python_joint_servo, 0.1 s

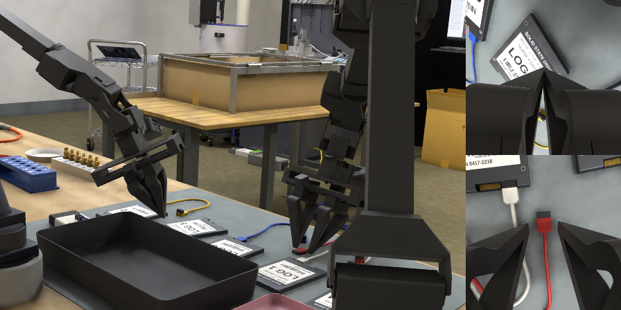R joints 31 29 92 15 75 38, 376 -218 864, -35 7 -93, 22 98 0, 27. L joints 64 24 98 -7 31 96, 298 3 886, 25 -39 -89, -39 80 -46, 0. Camera -444 -658 1206, 80 57 -22, 59 -81 5
right.servo_j([0.547, 0.509, 1.610, 0.259, 1.305, 0.661])
right.gripper.move(0.027)
left.servo_j([1.123, 0.424, 1.710, -0.115, 0.535, 1.676])
left.gripper.move(0.000)

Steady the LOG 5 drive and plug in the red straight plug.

right.servo_j([0.548, 0.509, 1.610, 0.262, 1.302, 0.660])
right.gripper.move(0.018)
